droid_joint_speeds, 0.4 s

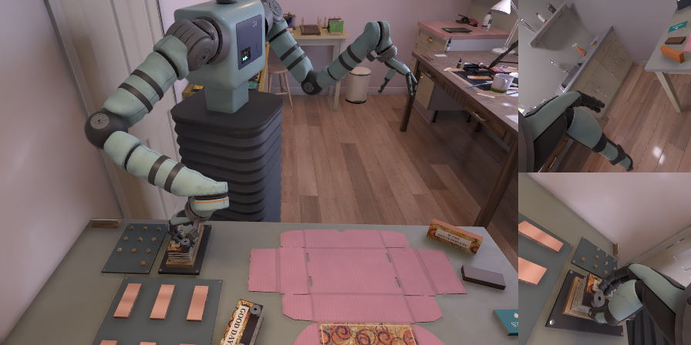R joints -27 62 -1 104 114 -135 -121, 98 -510 901, 0 1 -100, -100 8 0, 32, tips 12 17 104, 20 62 105, 5 61 105. L joints 37 3 3 104 45 -128 53, 525 184 1115, 0 0 -100, -100 0 0, 81, tips 13 10 103, 18 -89 104, 3 -90 105. Torso joints 401. Base. Camera 525 -971 1519, -34 75 -57, 92 40 -3

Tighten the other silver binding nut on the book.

[-0.23, -0.18, -0.04, 0.53, -1.14, -0.03, -1.25, 0.64, 0.002, 0.006, 0.000, 0.000, -0.003, 0.000, 0.003, 0.001, 0.000, 0.00, 0.00, 0.00, 0.00, 0.00, 0.00, 0.00, 0.00, 0.000, 0.000, 0.000, 0.000, 0.000, 0.000, 0.000, 0.000, 0.000, -0.001, 0.000, 0.000, 0.000]
